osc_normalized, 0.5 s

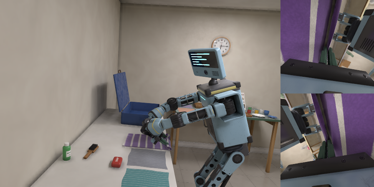R 408 -83 24, -83 0 -55, 55 1 -83, 4. L 403 72 25, -84 -2 -54, -54 -1 84, 4. Base. Camera 515 1604 662, 8 -98 -16, -99 -9 6

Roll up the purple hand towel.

[0.018, 0.000, 0.011, -0.005, 0.007, -0.003, 0.67, 0.016, 0.000, 0.009, -0.003, -0.002, 0.002, 0.67, 0.000, 0.000, 0.000]
